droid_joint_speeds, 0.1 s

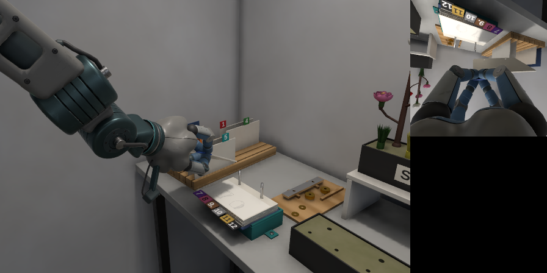R joints 22 -15 15 134 -23 -26 -74, 713 -5 191, 84 25 -49, 7 84 54, 2, tips 0 -10 156, 11 0 156, 0 11 156, -11 0 156. Torso joints 586. Base. Camera 354 -504 471, 55 75 -37, 80 -60 -2

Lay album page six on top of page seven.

[-0.34, 0.41, 0.39, 0.15, 0.46, -1.06, 0.65, 1.00, 0.000, 0.000, 0.000, 0.001, 0.000, 0.010, 0.000, 0.000, 0.000, 0.000, 0.000, 0.000, 0.000, 0.000, 0.000, 0.00]
